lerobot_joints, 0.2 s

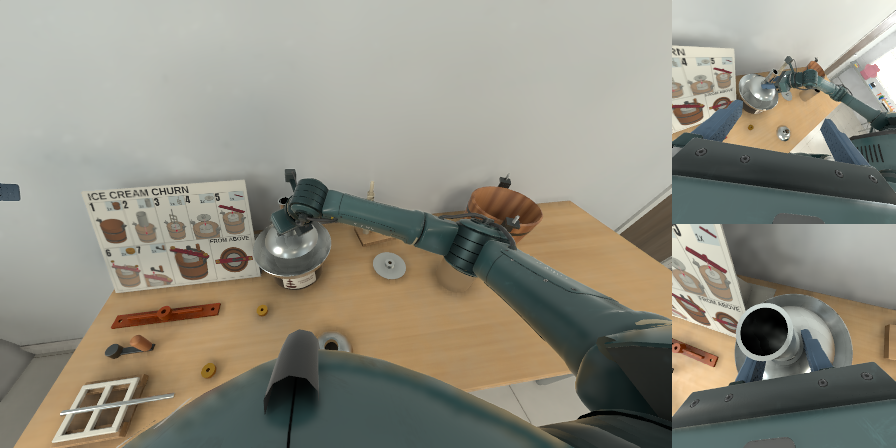R joints 62 13 -72 89 -142 71 42, 554 55 995, 53 30 -79, 49 -87 0, 47. L joints -1 66 46 118 -57 87 -2, 351 329 1273, 45 -76 -46, -68 -63 38, 110. Torso joints 482. Base. Head -8 44. Camera 111 -11 1414, 71 -10 -69, -14 -99 0
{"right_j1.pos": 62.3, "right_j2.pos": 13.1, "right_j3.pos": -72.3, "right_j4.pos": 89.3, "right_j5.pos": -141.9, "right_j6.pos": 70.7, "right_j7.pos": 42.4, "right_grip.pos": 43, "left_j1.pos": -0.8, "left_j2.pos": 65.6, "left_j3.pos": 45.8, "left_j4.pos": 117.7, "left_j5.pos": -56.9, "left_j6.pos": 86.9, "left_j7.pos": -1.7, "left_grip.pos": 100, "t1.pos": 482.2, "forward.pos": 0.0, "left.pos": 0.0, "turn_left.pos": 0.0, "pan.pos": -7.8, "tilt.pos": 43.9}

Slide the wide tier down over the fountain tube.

{"right_j1.pos": 61.5, "right_j2.pos": 13.1, "right_j3.pos": -72.8, "right_j4.pos": 88.9, "right_j5.pos": -142.7, "right_j6.pos": 69.7, "right_j7.pos": 42.6, "right_grip.pos": 34, "left_j1.pos": -0.8, "left_j2.pos": 65.5, "left_j3.pos": 45.9, "left_j4.pos": 117.8, "left_j5.pos": -56.9, "left_j6.pos": 86.9, "left_j7.pos": -1.7, "left_grip.pos": 100, "t1.pos": 482.3, "forward.pos": -0.2, "left.pos": -0.1, "turn_left.pos": 0.0, "pan.pos": -7.7, "tilt.pos": 43.9}
